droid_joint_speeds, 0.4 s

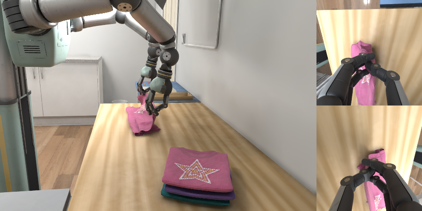R joints 104 23 -123 89 -69 25 -27, 518 -163 100, -23 0 -97, -97 0 23, 0, tips 0 3 140, 23 -7 140, 0 16 149, -23 -3 142. L joints 105 31 -123 94 -70 23 -30, 501 211 100, -23 0 -97, 97 0 -23, 0, tips 0 0 140, 23 4 140, 0 -16 148, -23 -3 145. Torso joints 743. Base. Camera 402 -1136 398, 13 96 -27, 99 -13 3

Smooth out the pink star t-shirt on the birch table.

[-0.10, -0.13, -0.07, -0.32, 0.03, 0.09, -0.16, 1.00, 0.000, 0.000, 0.000, 0.000, 0.000, 0.000, 0.000, 0.000, 0.000, 0.000, 0.000, 0.000, -0.11, -0.15, -0.05, -0.32, 0.02, 0.07, -0.15, 1.00, 0.000, 0.000, 0.000, 0.000, 0.000, 0.000, 0.000, 0.000, 0.000, 0.000, 0.000, 0.000, 0.000, 0.000, 0.000, 0.000]
